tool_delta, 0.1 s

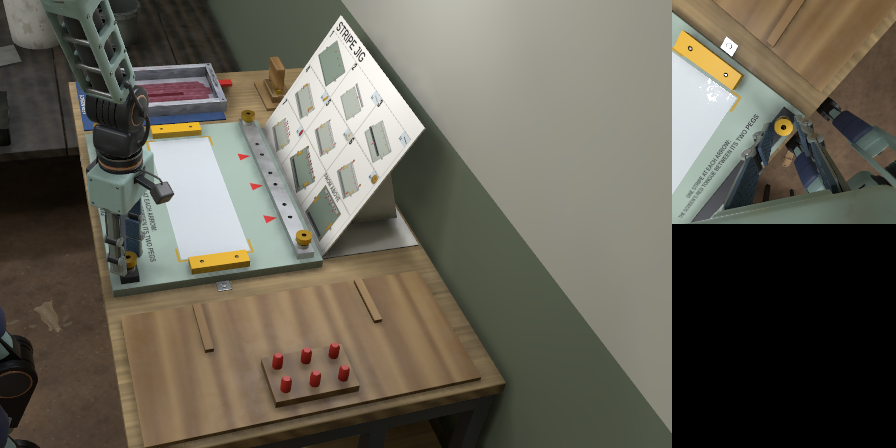R -239 878 953, -1 100 0, -30 0 -95, 39. Base. Camera 943, 7 63 77, 99 -12 0

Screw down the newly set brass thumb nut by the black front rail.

R500500500501500465500
